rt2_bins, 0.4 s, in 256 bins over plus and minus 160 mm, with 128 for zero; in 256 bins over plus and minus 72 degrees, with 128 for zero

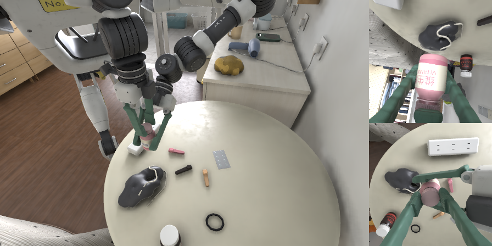R 518 33 196, -1 1 -100, -64 77 1, 34. L 530 18 137, 51 -63 -59, 77 63 0, 39. Camera 912 -50 570, -64 34 -69, 49 87 -2

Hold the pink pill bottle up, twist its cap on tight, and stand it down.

0 129 127 128 127 126 112 206 128 128 128 128 128 128 192
